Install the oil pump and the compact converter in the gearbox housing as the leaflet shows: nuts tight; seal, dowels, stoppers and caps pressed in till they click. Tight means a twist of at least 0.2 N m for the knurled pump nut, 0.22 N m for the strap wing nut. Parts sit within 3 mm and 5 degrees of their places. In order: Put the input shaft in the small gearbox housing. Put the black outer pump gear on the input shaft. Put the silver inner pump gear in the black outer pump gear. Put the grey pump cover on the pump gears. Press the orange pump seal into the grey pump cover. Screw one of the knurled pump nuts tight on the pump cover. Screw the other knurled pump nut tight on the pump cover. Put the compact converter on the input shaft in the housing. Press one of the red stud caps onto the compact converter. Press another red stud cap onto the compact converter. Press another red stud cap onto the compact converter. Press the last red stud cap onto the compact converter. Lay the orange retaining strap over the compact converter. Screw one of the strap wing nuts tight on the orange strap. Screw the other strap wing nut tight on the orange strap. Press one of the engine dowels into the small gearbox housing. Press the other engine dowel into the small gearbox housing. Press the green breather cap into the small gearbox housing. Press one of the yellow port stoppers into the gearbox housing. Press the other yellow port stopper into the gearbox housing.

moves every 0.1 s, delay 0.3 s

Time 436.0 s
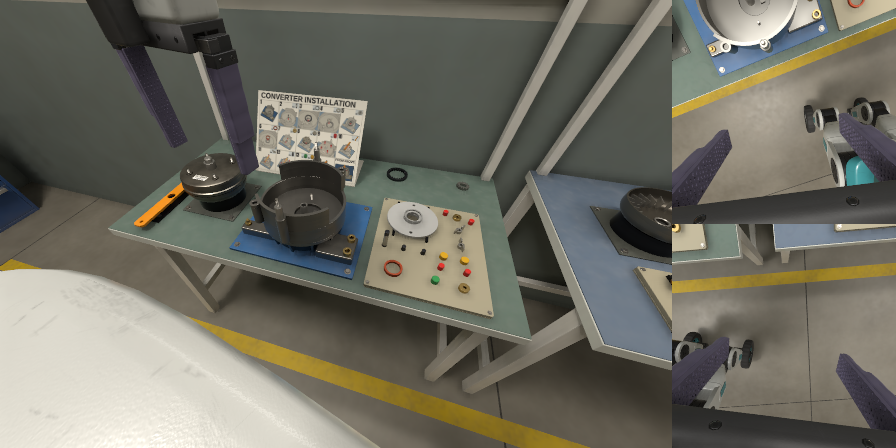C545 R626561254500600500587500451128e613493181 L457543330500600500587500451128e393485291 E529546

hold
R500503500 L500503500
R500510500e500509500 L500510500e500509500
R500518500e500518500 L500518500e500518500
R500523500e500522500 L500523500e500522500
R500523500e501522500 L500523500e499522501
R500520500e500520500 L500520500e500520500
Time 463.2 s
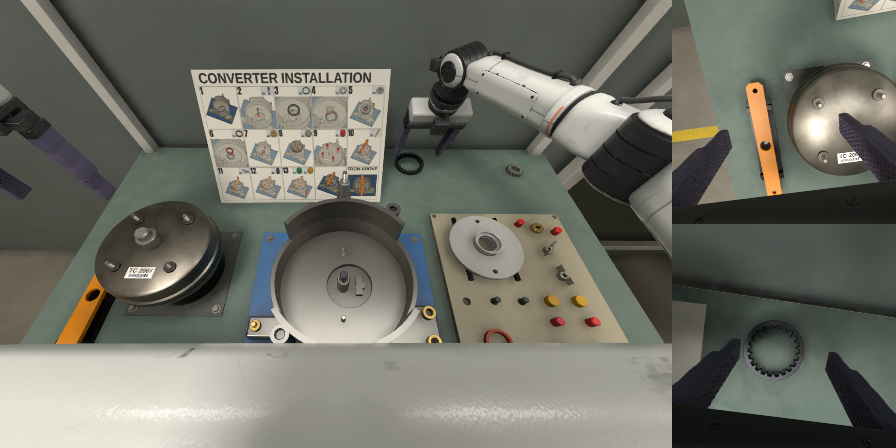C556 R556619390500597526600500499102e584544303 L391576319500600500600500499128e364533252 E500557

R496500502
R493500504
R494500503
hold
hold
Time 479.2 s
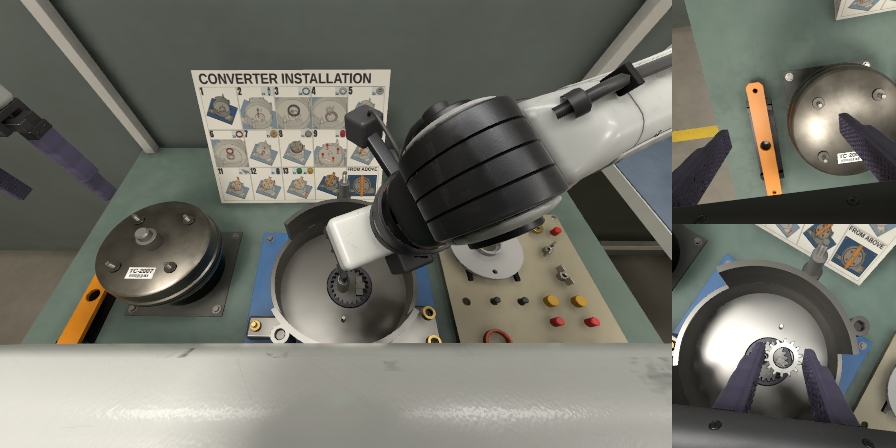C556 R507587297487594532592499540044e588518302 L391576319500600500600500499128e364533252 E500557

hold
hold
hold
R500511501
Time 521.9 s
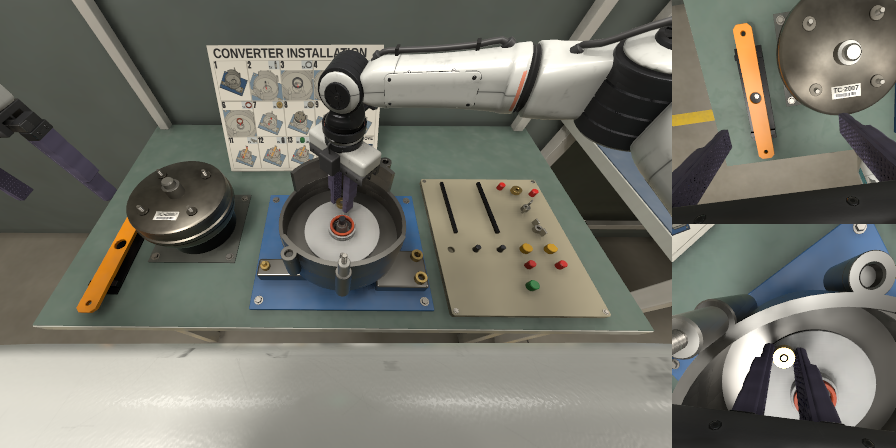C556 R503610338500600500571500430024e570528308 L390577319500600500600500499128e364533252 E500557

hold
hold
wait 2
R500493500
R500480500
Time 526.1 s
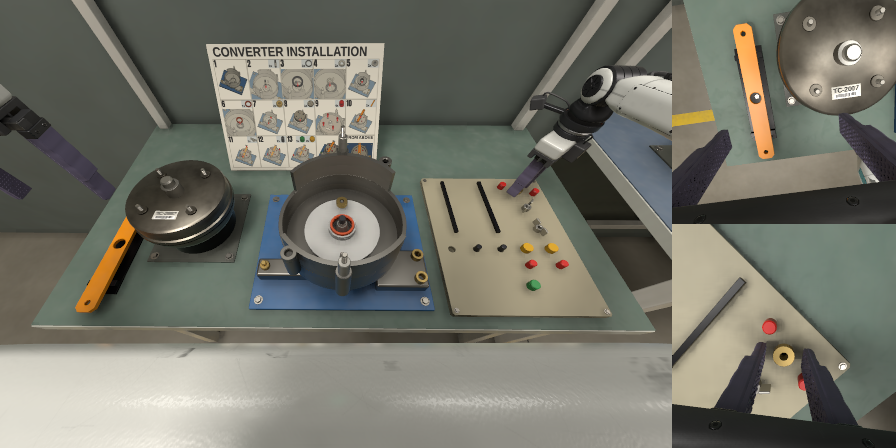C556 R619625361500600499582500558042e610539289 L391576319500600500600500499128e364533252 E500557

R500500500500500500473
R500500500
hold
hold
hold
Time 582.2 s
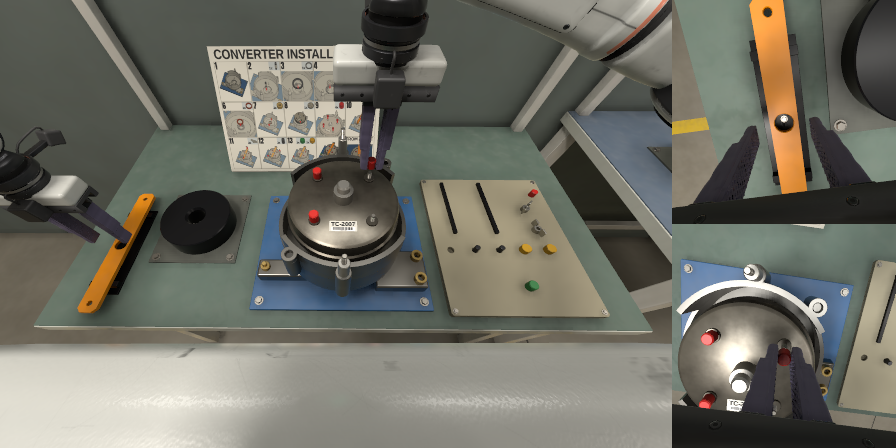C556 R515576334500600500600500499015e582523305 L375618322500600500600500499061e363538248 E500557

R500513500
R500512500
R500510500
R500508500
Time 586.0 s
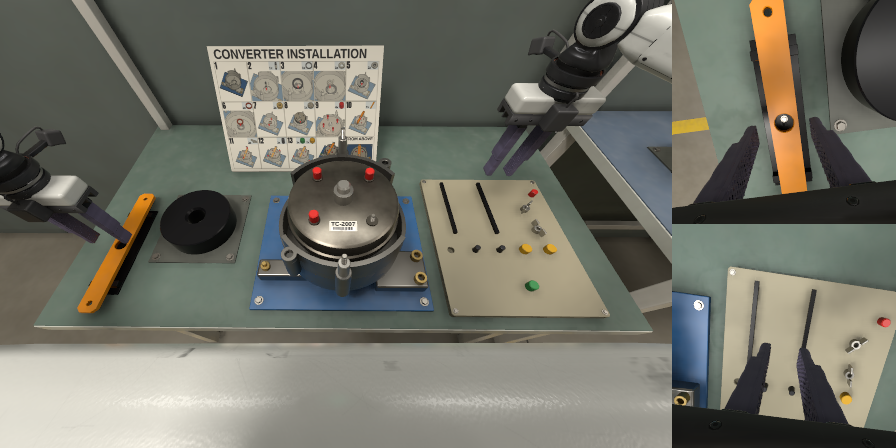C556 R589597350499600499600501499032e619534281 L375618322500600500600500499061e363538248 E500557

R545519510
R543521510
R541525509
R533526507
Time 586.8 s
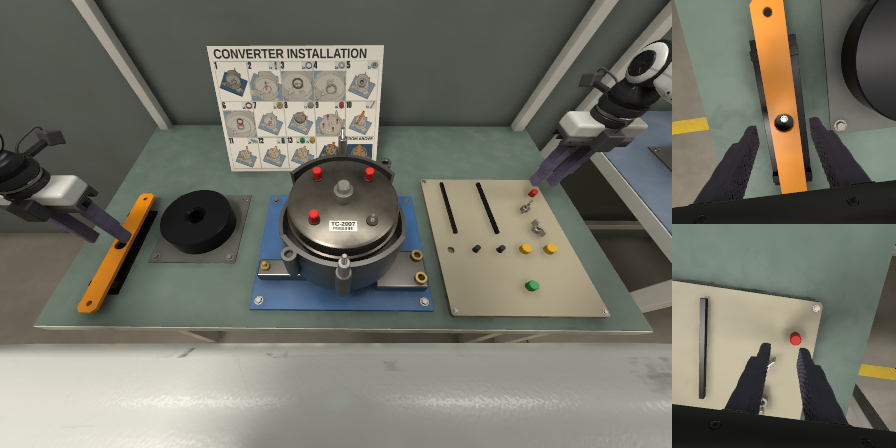C556 R628615357499600499600501499032e615540284 L375618322500600500600500499061e363538248 E500557

hold
hold
R500509502
R500518503
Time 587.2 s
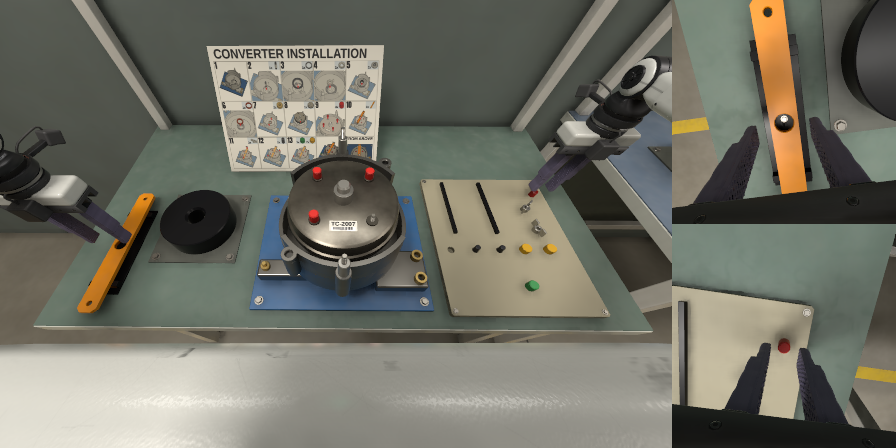C556 R630619358499600500600501499032e613542286 L375618322500600500600500499061e363538248 E500557

R499519502
R500513501
R500506500
hold
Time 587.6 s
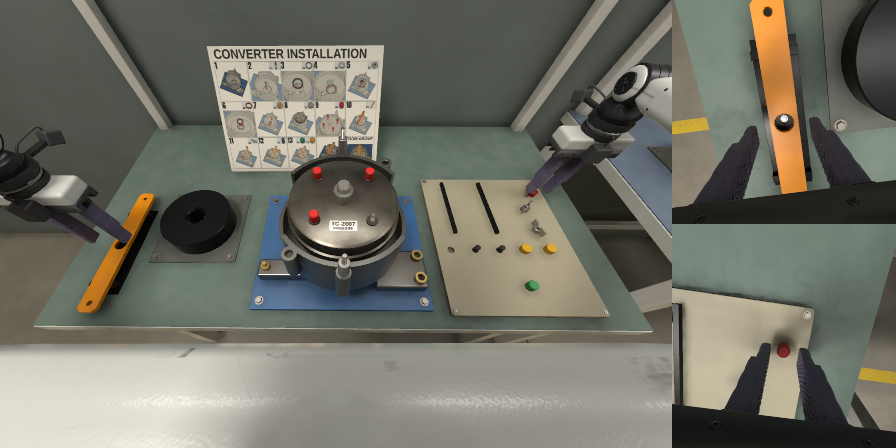C556 R630623359500600500600500499032e611544288 L375618322500600500600500499061e363538248 E500557

hold
R500500500500500500476
hold
hold
hold
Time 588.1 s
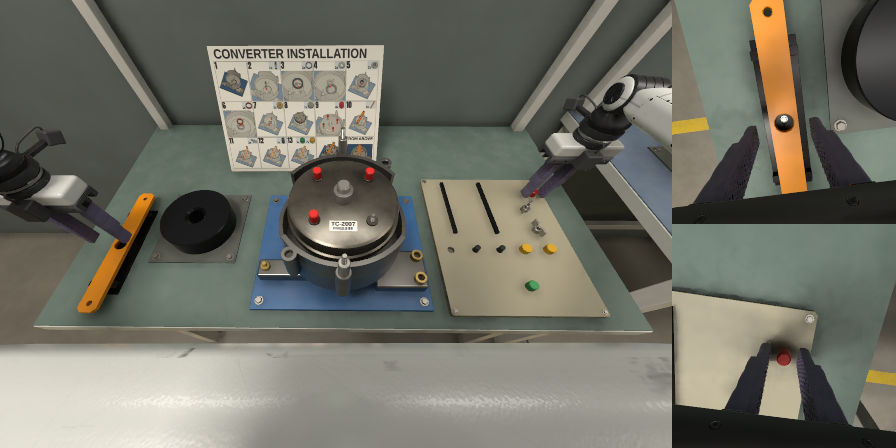C556 R630627359500600500600500499032e610545288 L375618322500600500600500499061e363538248 E500557

hold
hold
R500498500
R499488500
R497476499
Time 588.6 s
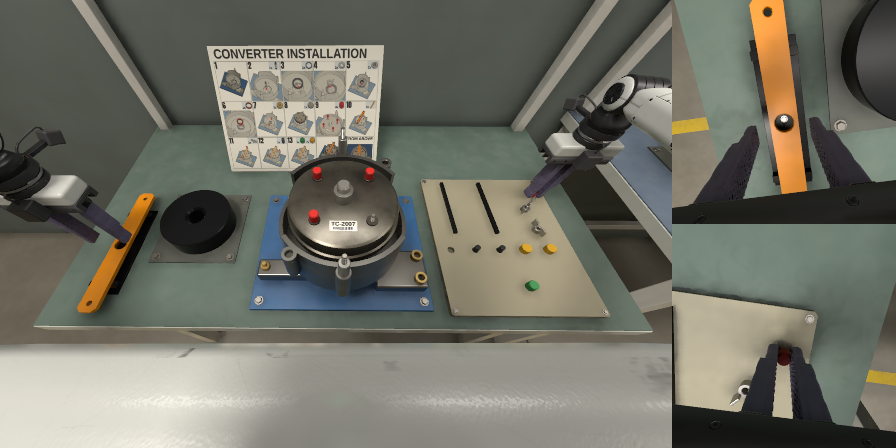C556 R630627359500600500600500499015e610545288 L375618322500600500600500499061e363538248 E500557

R488469494
R477466490e521482482
R466469485
R458473482
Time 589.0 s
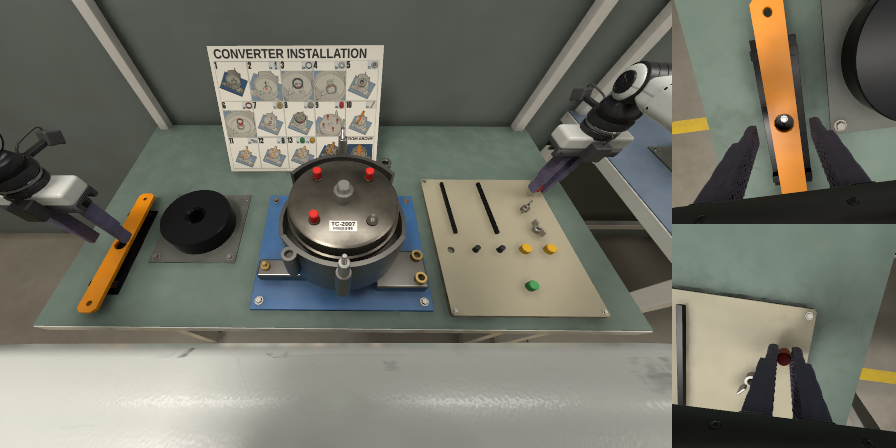C556 R629620359500600500600500499015e612543287 L375618322500600500600500499061e363538248 E500557

R455477480
R454480480
R453482480
R452483480e502492498
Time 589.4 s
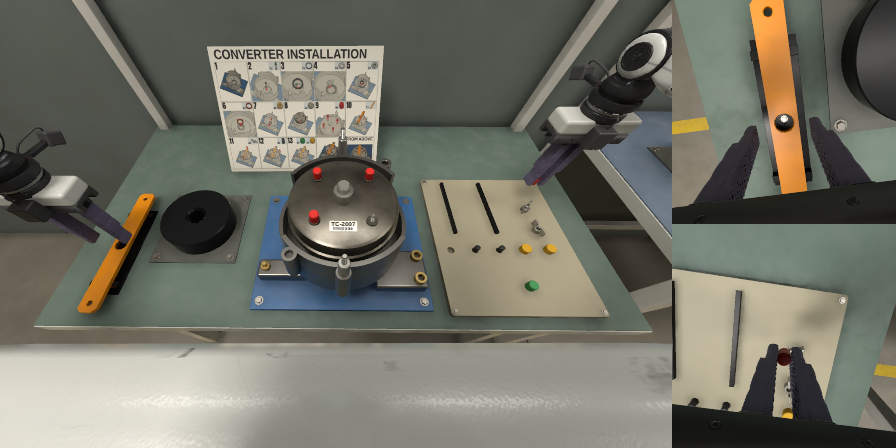C556 R613607352501600501600499499015e621537278 L375618322500600500600500499061e363538248 E500557

R451484480
R451485479
R451485479
R451485480
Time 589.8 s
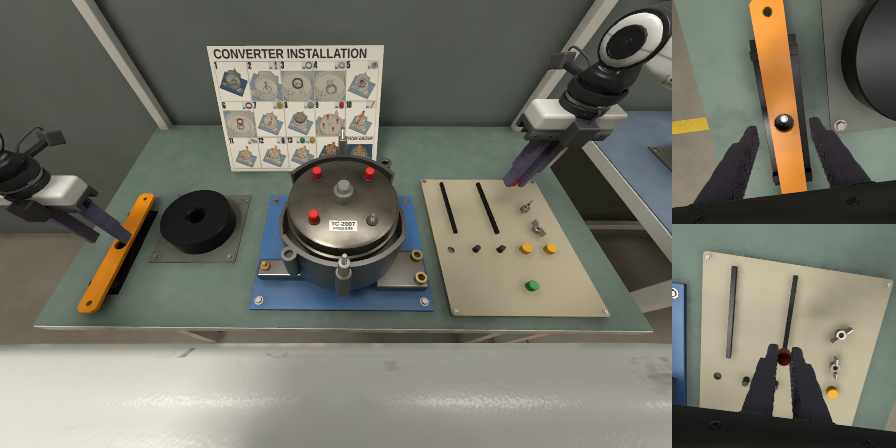C556 R592598343501600501600499499015e624534275 L375618322500600500600500499061e363538248 E500557

R451486480
R452486480
R452485479e484493519
R452485480e482491519
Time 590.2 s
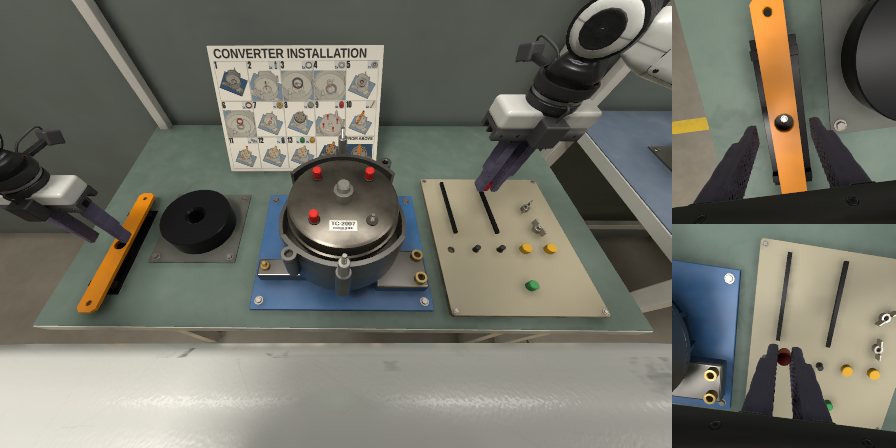C556 R571591334500600500600500499015e621532278 L375618322500600500600500499061e363538248 E500557

R452486480e477492522
R452486480e473491523
R452485480e470490523
R453485480
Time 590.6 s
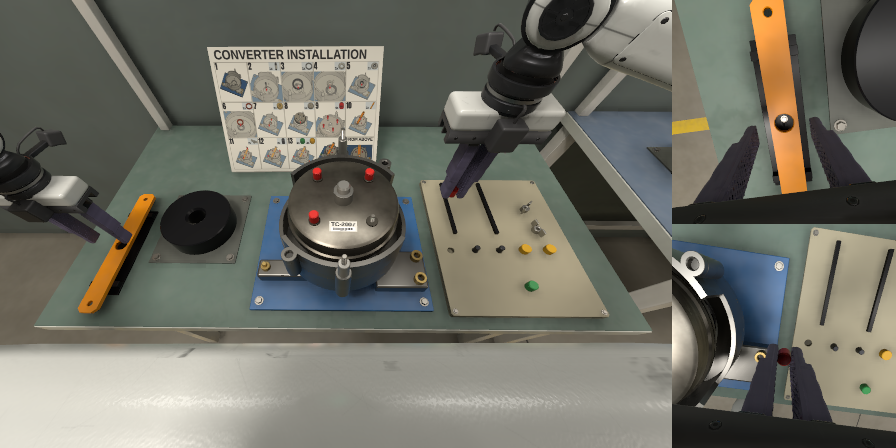C556 R549585325500600500600500498015e614530286 L375618322500600500600500499061e364538249 E500557

R453486480
R456488481
R466494485
R477499490
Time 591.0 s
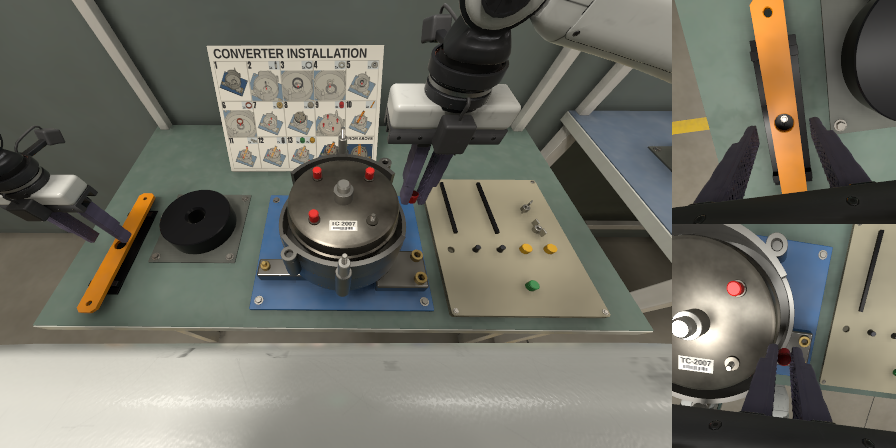C556 R528578316500600500600500499015e601525296 L375618322500600500600500499061e363538248 E500557

R489501495
R497501499
hold
hold
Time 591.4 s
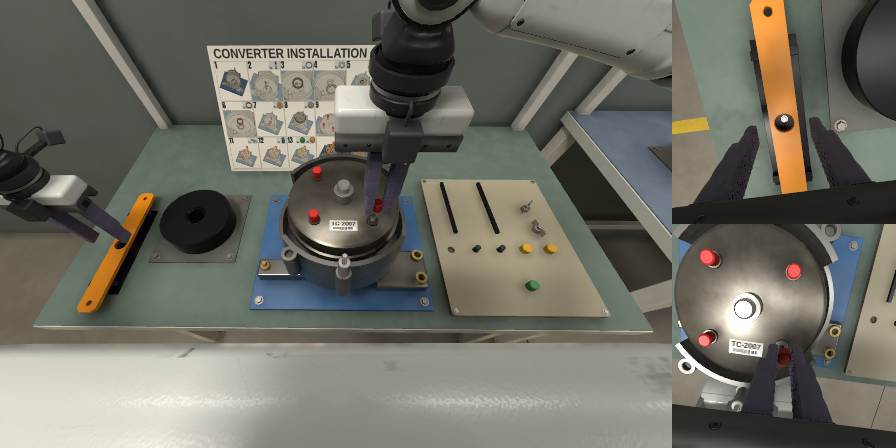C556 R515576310500600500600500499015e589522302 L375618322500600500600500499061e363538248 E500557

R500507500
R500513500
R500514500
R500513500
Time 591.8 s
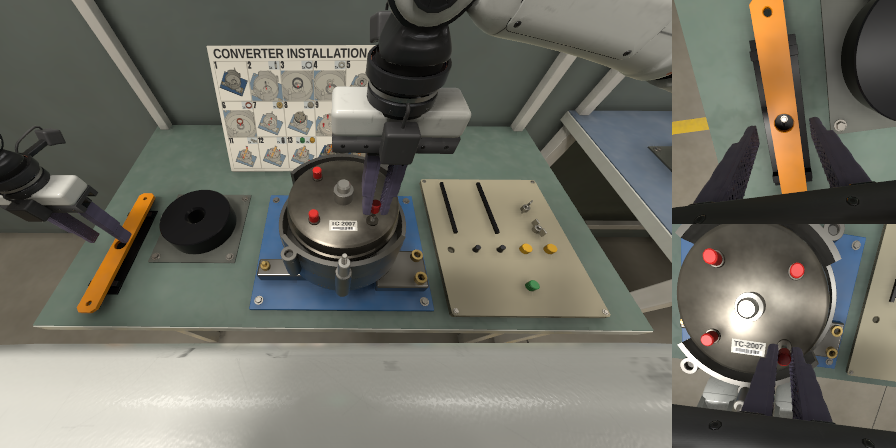C556 R514576310500600500600500499015e588523303 L375618322500600500600500499061e363538248 E500557

R500512500
R500510500
R500508500
R500507500
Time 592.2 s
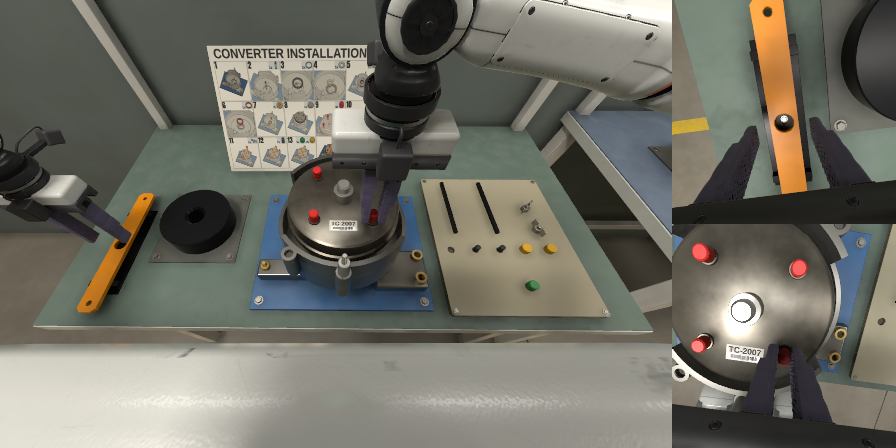C556 R514583310500600500600500499015e589526303 L375618322500600500600500499061e363538248 E500557

R500504500
R500501500
R500500500
hold
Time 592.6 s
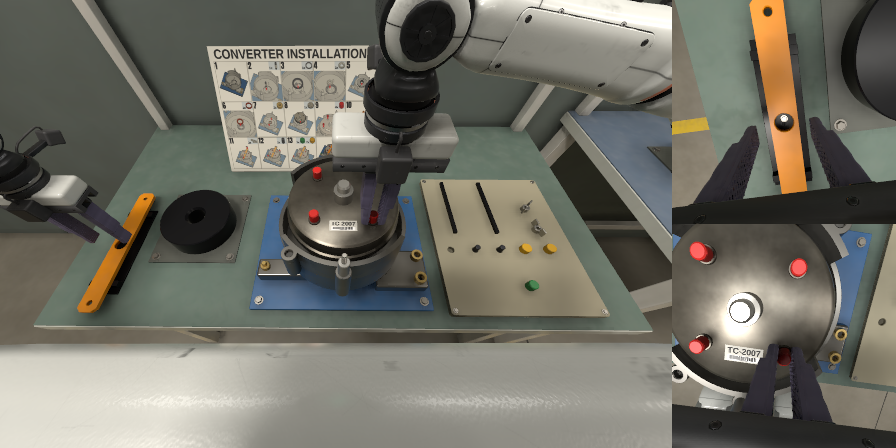C556 R514583310500600500600500499015e589526303 L375618322500600500600500499061e363538249 E500557

hold
L500511500
L500522500
L500522500
L500516500
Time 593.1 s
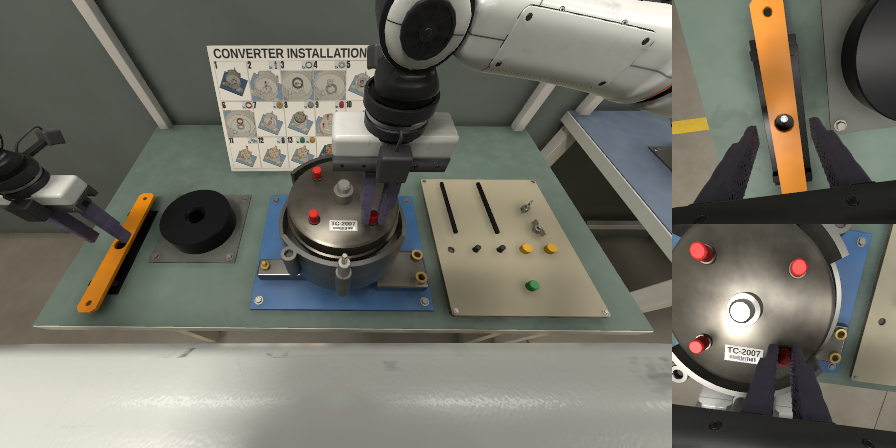C556 R515583310500600500600500499015e589526303 L375618322500600500600500499061e363538248 E500557

L500508500
hold
hold
R500500500500500500511 L500500500500500500466
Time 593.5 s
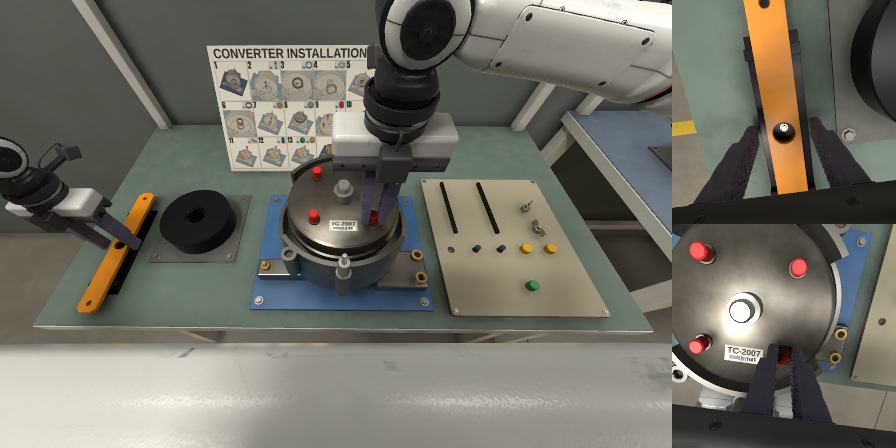C556 R515583310500600500600500499015e589526303 L375627322500600500600500499061e364540250 E500557

hold
hold
hold
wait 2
R500498500 L500498500
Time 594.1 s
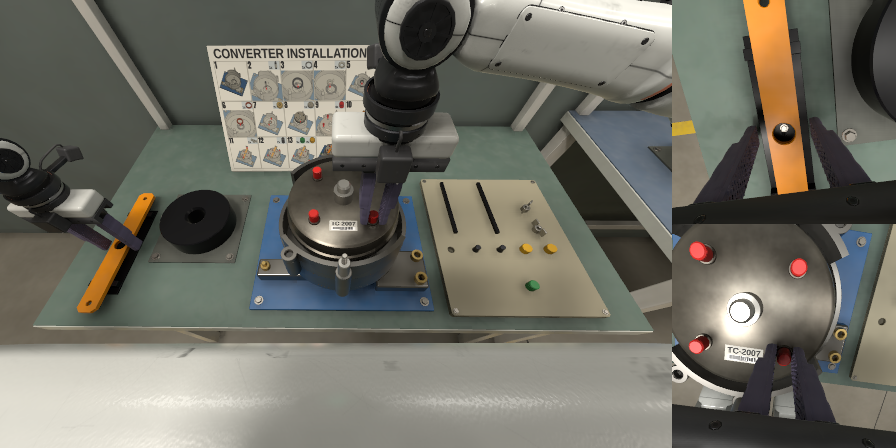C556 R515583310500600500600500499026e589526303 L375627322500600500600500499061e364540250 E500557

R500489500 L500488500
R501480500 L501476500
R503479500 L506465501
R508484501500499500508 L514460501
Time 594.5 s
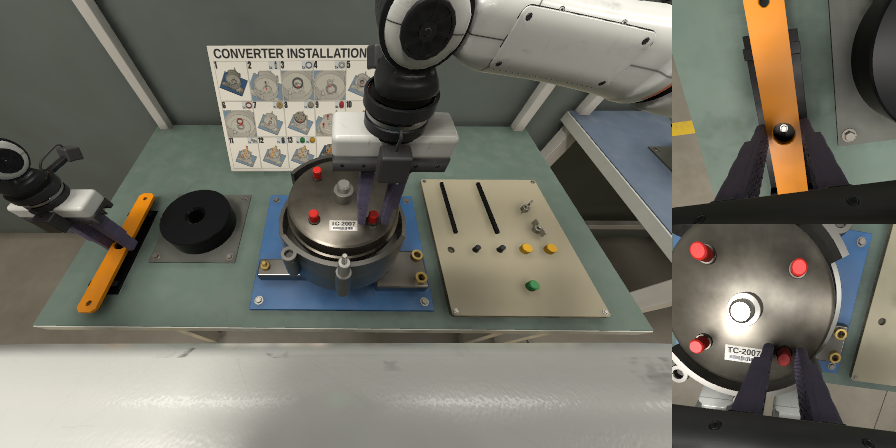C556 R515582310500600500600500499026e589526303 L375627322500600500600500499038e364540250 E500557

R520495504 L527461501
R532506506500499500500e528503487 L538466501
R542513508500498500500 L544471501
R547515509500498500500 L546474501
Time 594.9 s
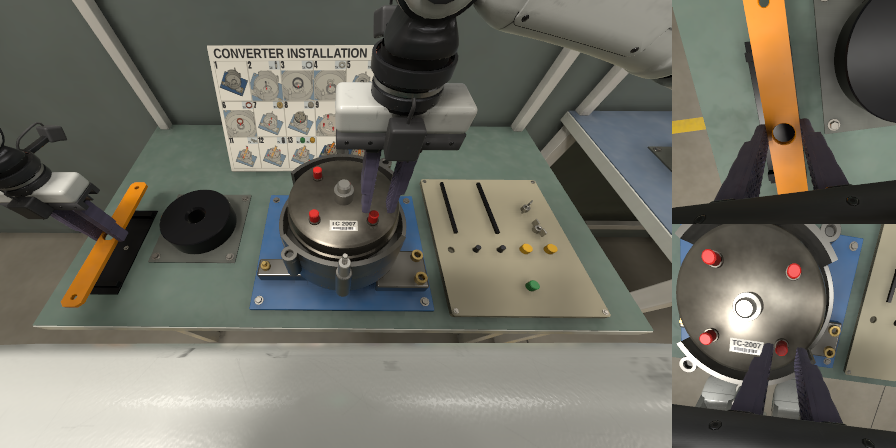C556 R516574311500600500600500499026e590522302 L378614322500600500600500500038e364538249 E500557

R549517510500498500500 L548477500
R549517510500497500500 L548479500
R549516509500497499500 L549480500e510501526
R549516509500498499500 L549481501e514500531
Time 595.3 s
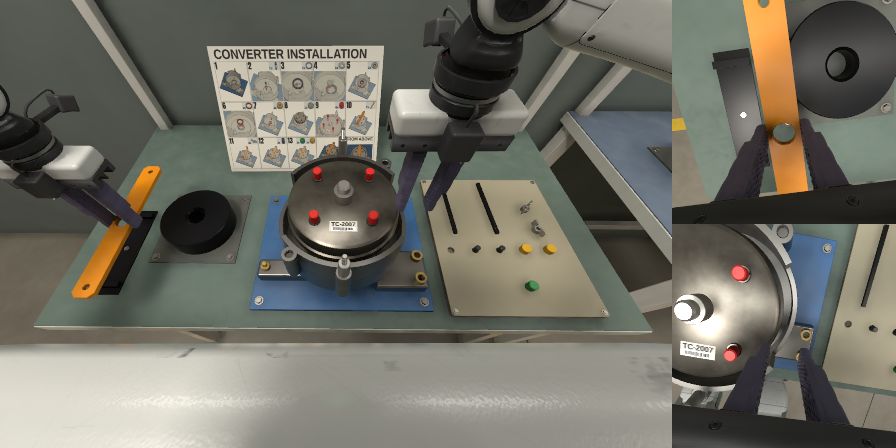C556 R533579314499600500600501502034e605526294 L396602322499600500600501500038e365538254 E500557

R549517509500498499500 L549482501e517501533
R549517510500498499500 L549482500e520500534
R549516510500498500500 L549482501e524499535
R549516510501497500500 L550483500e525493534
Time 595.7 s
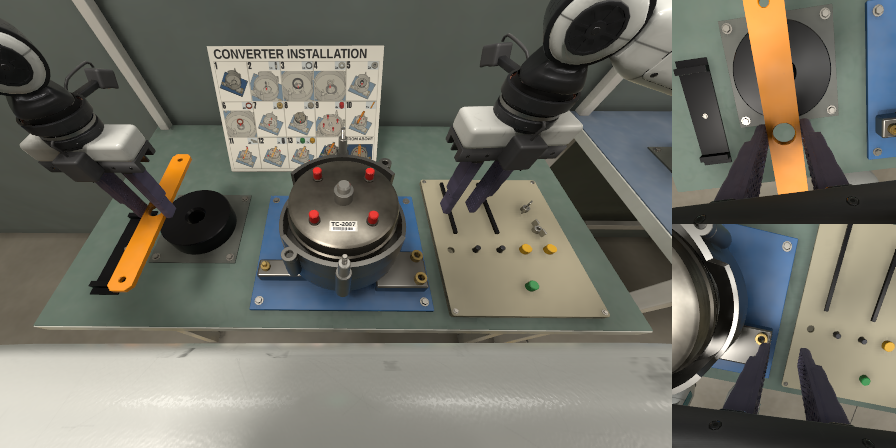C556 R555586318499600499600501506034e619531280 L418593322499600500600501500038e370539266 E500557

R549517509501497499500 L550482500500501499500e524481531
R548518509500498499500 L549482501e528476531
R547517510500498500500 L550482501e531478529
R548519509501498500500 L549483500e533478526
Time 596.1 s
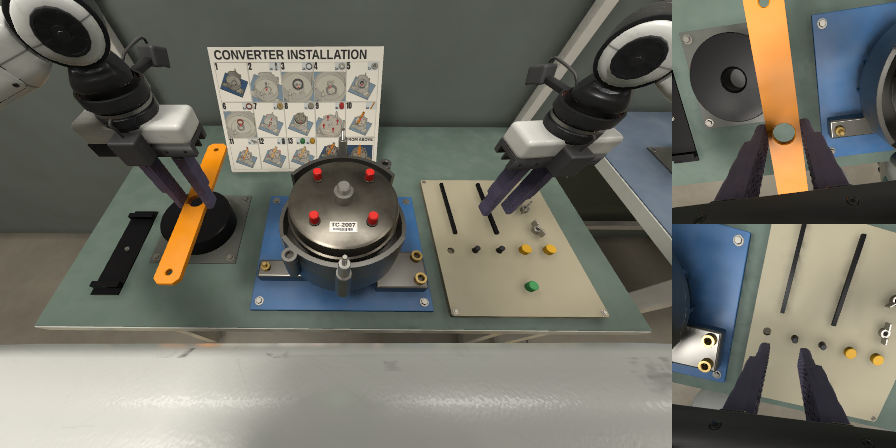C556 R577594323499600499600501510034e628533267 L440587322499600500600501500038e380538281 E500557

R547521509501498499500 L549483501e538481525
R546522509500498499500 L549483501e540488523
R543525509501498499500 L550483501e541481519
R537528507501498499500 L550484500e543475515
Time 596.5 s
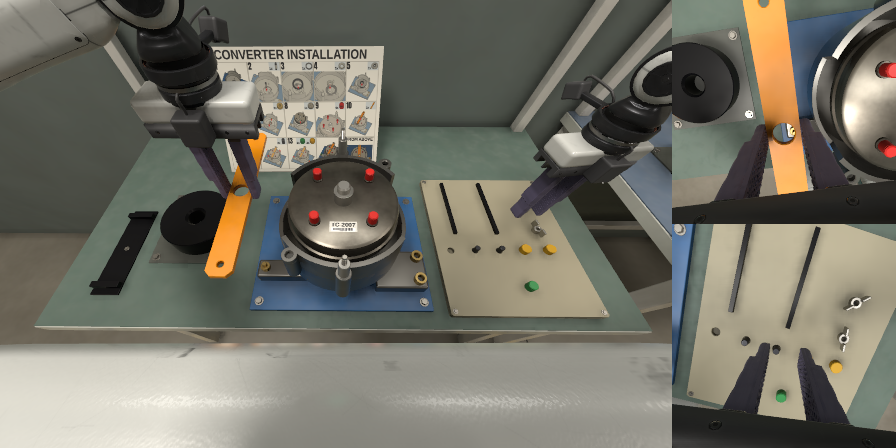C556 R599603327499600499599501513034e632534259 L462580322500600499600500499038e395528295 E500557

R525527504 L549485500e543481512
R511523502 L547487501e544489510
R503513501 L538492500e534493506
L527497500e523496503
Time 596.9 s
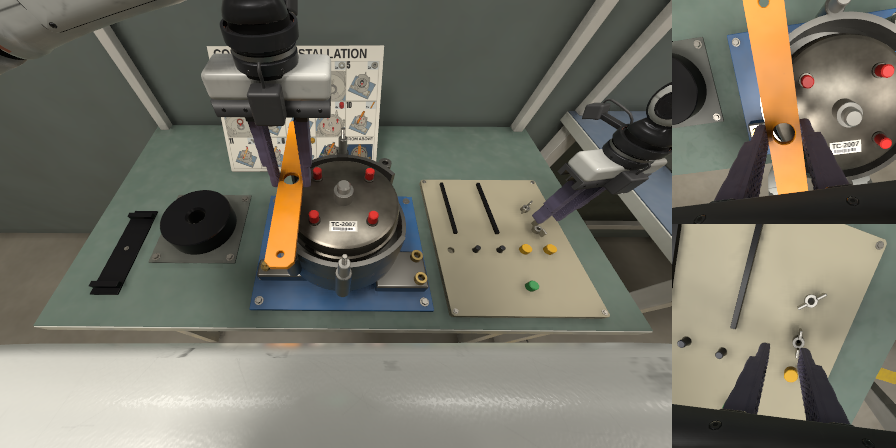C556 R618614330500600499599501516034e632536258 L484573322499600499600501499038e414519304 E500557

L514499500
L504498500
hold
hold
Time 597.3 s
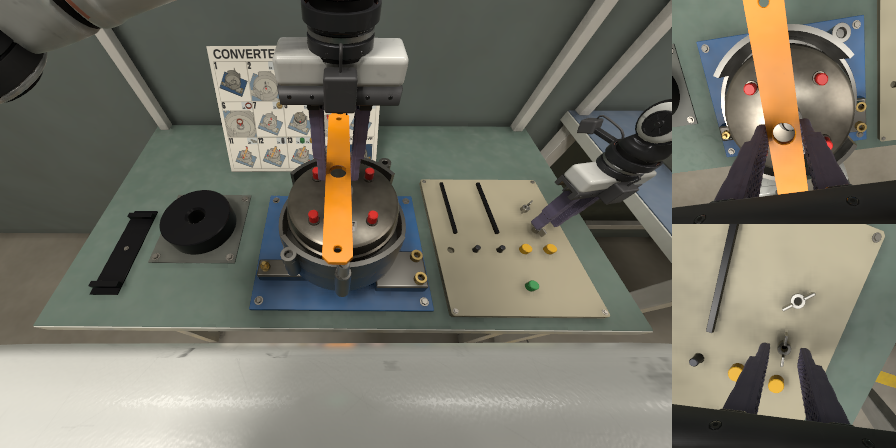C556 R621620331500600499599500517034e632538258 L502570322500600499600500499038e429516307 E500557

L500504500
R500500500 L500510501
L499512501
L499511500
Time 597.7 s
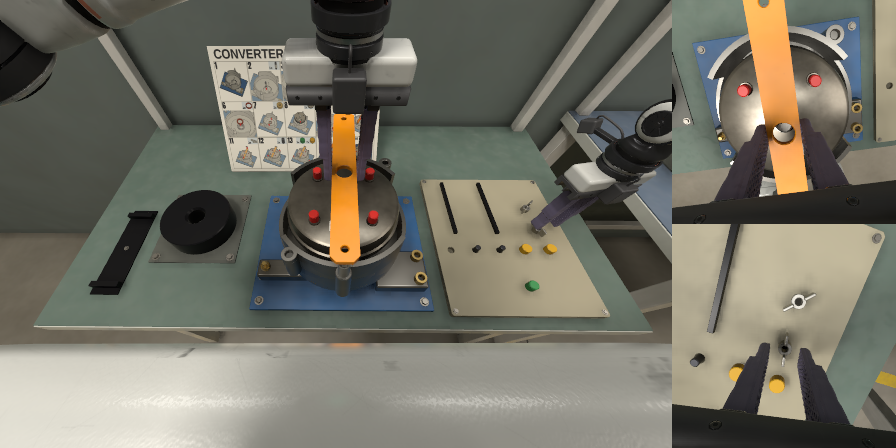C556 R621620331500600500599500516034e632538258 L503570322500600500600500499038e430516307 E500557

L500511500
L500510499
L500505499
hold
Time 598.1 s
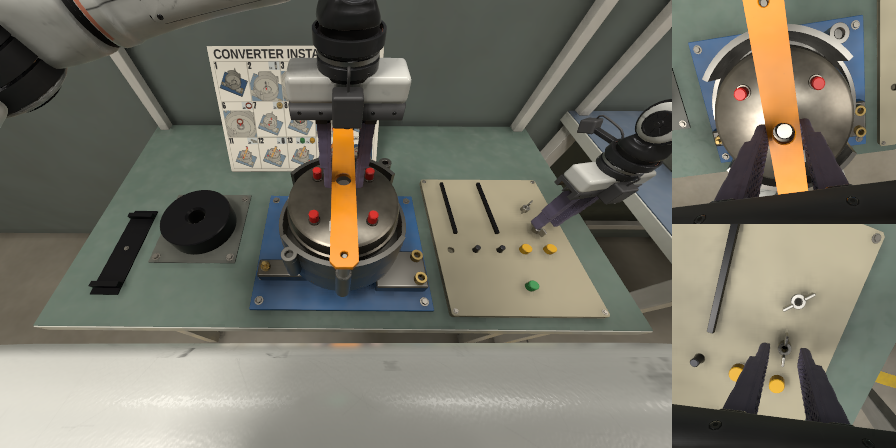C556 R621620331500600500599500516034e632538258 L503575323500600500600500499038e430519307 E500557

L500499500
hold
R500501500
R500510501
R501518501500501500500
R501517500
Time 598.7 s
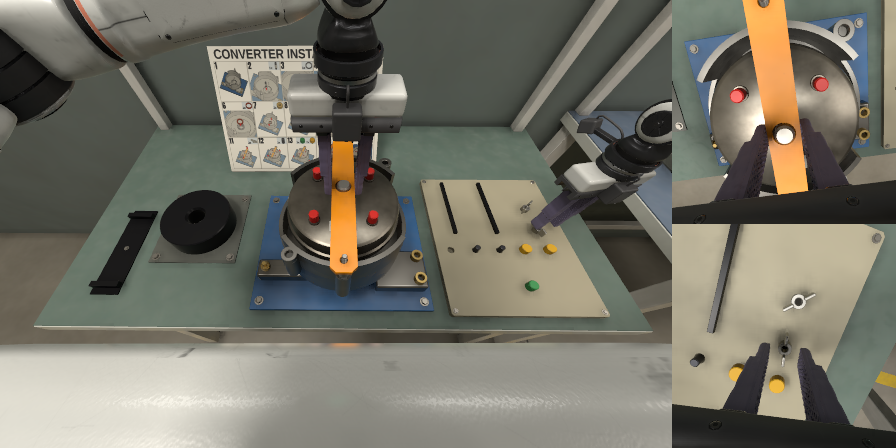C556 R621620331500600500599500516034e632538258 L503579323500600500600500499038e430521308 E500557

R500512500
R500506500
hold
hold
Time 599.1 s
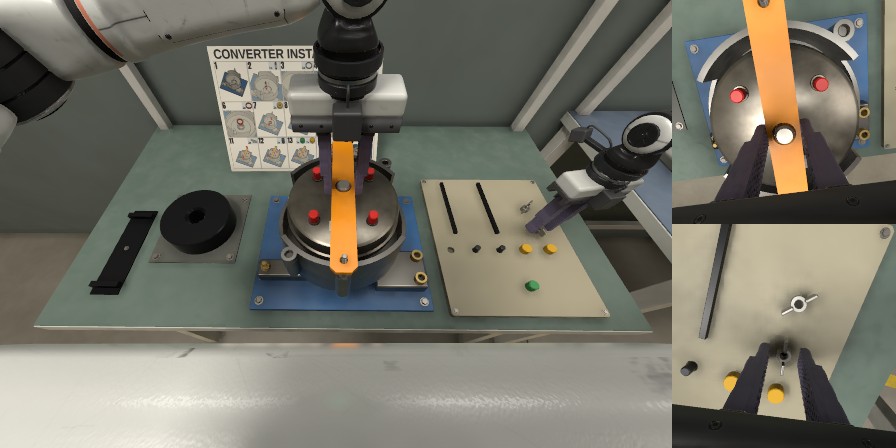C556 R621626331500600499599500516034e631540260 L503579323500600500600500499038e430521308 E500557

R500500500500500500475 L500501500500500500516
hold
hold
hold
hold
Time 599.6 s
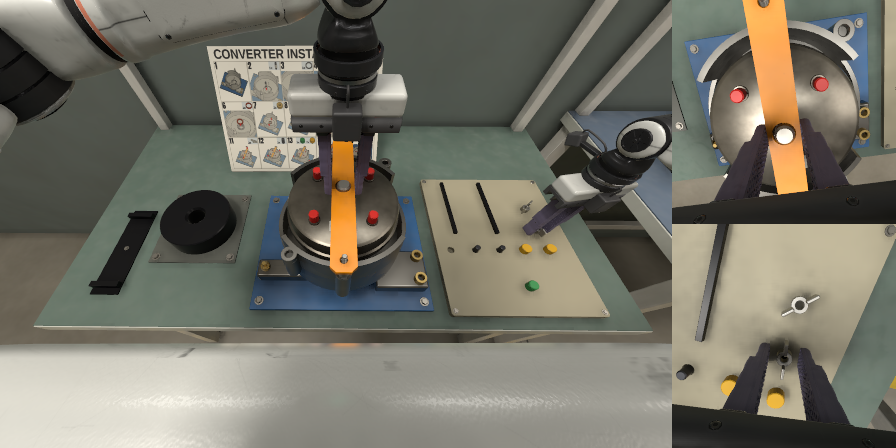C556 R621627331500600500599500516034e631540260 L503579323500600500600500499038e430521308 E500557

hold
R500498500 L500498500
R500488500 L500488500
R497476501 L499479500
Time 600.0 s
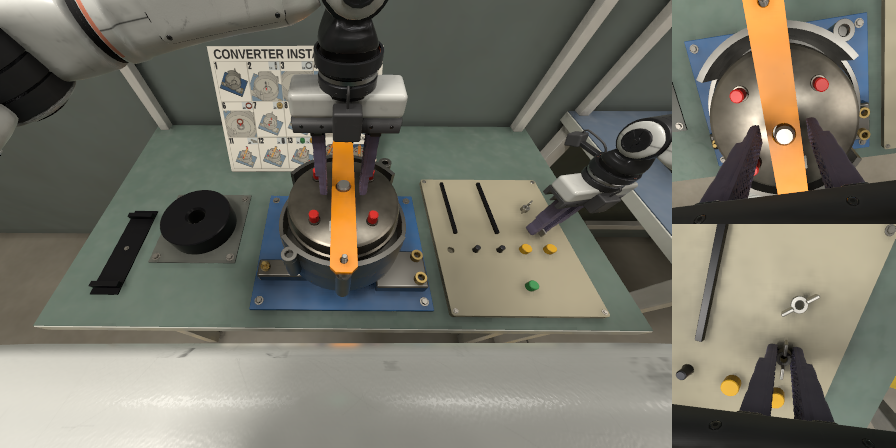C556 R621627331500600499599500516017e631540260 L503579323500600500600500499054e430521308 E500557

R488467502 L493480500
R477464504500499500500 L484486500500500500506
R467466507500497500500e496491512 L470493500
R460470508499497500500 L457499501
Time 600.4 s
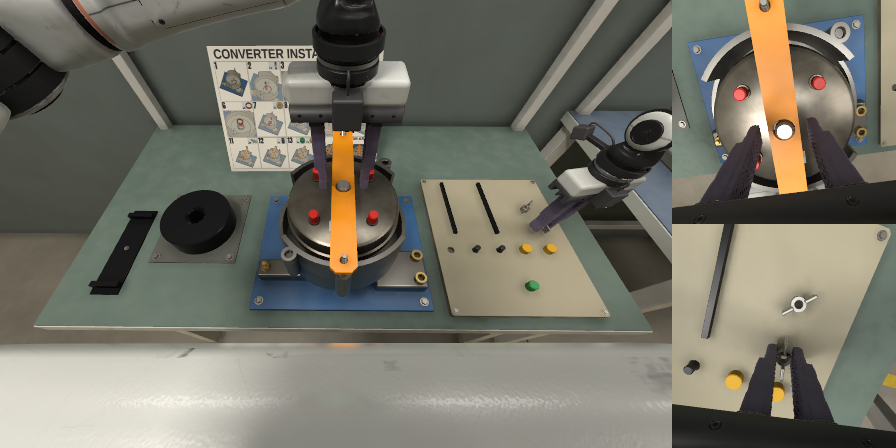C556 R620622332500600500599500515017e631539259 L502574323500600500600500499054e430519307 E500557

R456473509499497500500 L450503501e455502487
R454476509500497501500 L448504501
R453478509500497501500 L448504501
R453479510 L448504501
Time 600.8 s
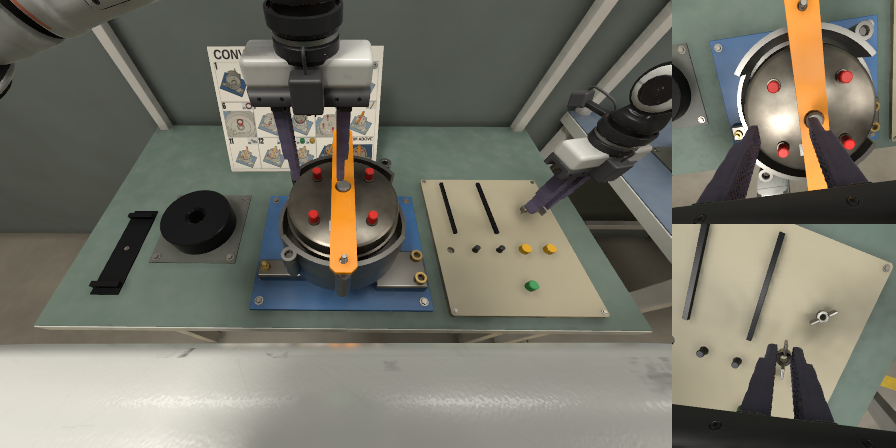C556 R607607334500600500598500518017e630536263 L490571323500600500600500499060e418518305 E500557

R452480510500497500500 L448504501
R452481510500497500500e479492528 L448505501
R452481510500497500500e476489529 L448505500
R452481510500497501500 L448505500
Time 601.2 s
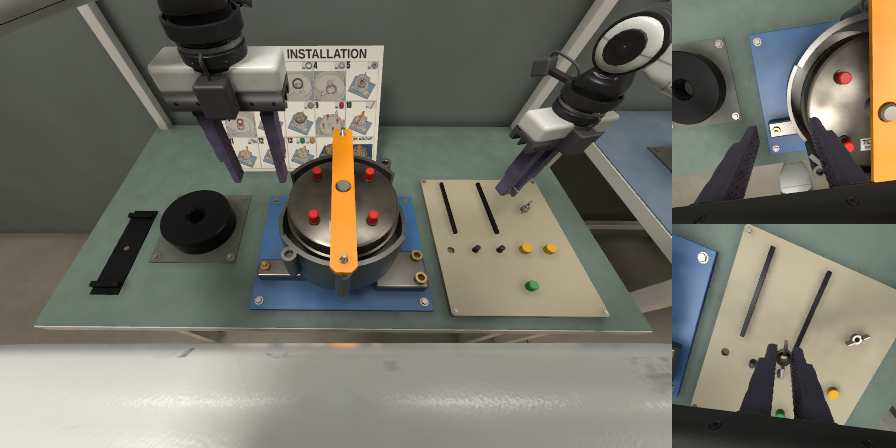C556 R586597339500600500597500522017e624534274 L467572324501600500600499499060e398521296 E500557

R452482510500497501500 L448505501
R452482510500497501500 L448505501
R452483510500497500500 L448505501e478502469
R452483510500497500500 L448505501
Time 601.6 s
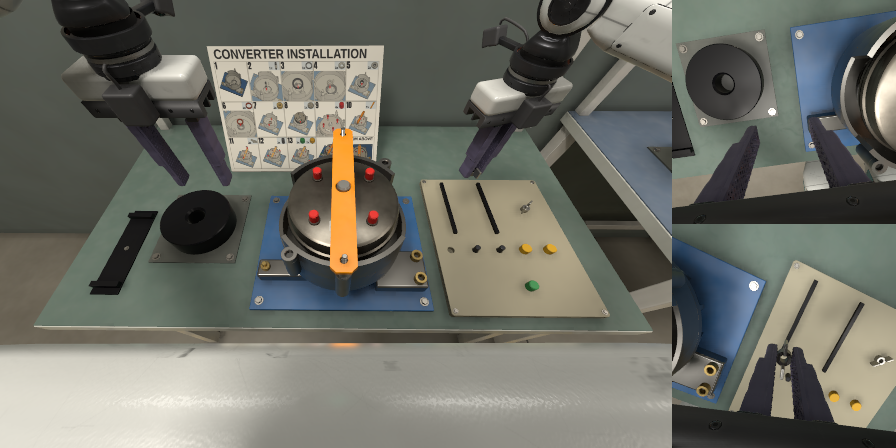C556 R564588343500600500596500527017e613531287 L443574324501600500600499499060e382524283 E500557

R452482510500497500500 L449506501
R451482510501497501500e460488518 L449507501
R451483510501497500500e457485515 L449507501
R452484510501497500500 L451508501
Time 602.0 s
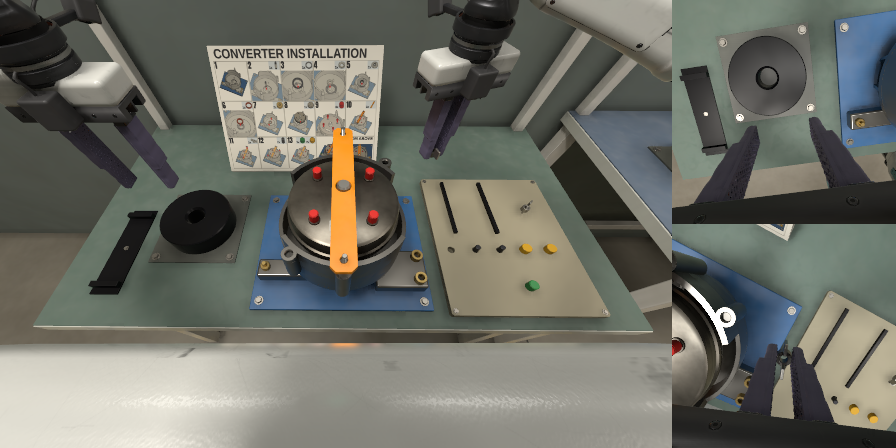C556 R543580348500600499595500532017e597527299 L420576324501600500600499499060e371526269 E500557

R452485510501497501500 L461509501
R454488510501497501500 L474509500
R462493508501497500500 L487505500
R472498506
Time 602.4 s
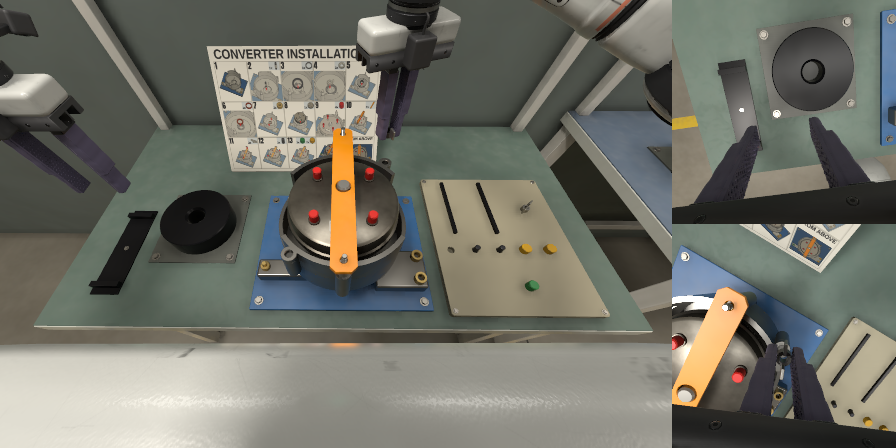C556 R521573352500600499593500536017e577521306 L397580325501600500600499499060e366528258 E500557

R486501504
L501500500
hold
hold
